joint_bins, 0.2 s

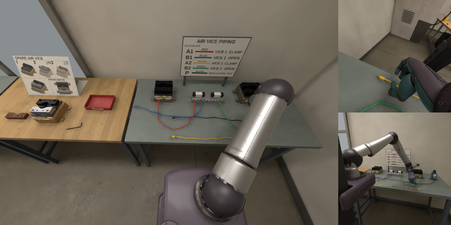R joints 33 66 -2 71 142 -70 -6, 417 -413 65, 1 -39 -92, -100 -3 0, 11, tips 17 28 106, 17 66 108, 6 43 74, -10 40 66, -22 39 59. Torso joints 806. Base. Head 2 54. Camera 16 154 822, 59 2 -81, 3 -100 0

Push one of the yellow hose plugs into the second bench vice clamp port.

129 129 129 127 127 127 130 31 128 128 128 128 128 128 128 128 128 128 128 128 128 128 128 128 128 128 128 128 128
